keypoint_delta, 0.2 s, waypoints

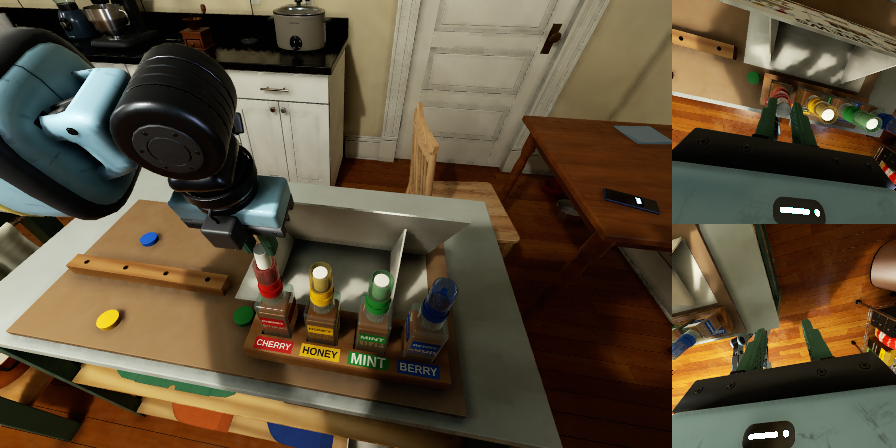R 438 252 202, 0 100 0, 99 0 -16, 49. L -103 291 252, 4 97 25, 99 0 -15, 21. Base. Head -1 45. Camera 573, 0 71 71, 100 0 0

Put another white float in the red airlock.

R500500500 L500514500494500501506500499
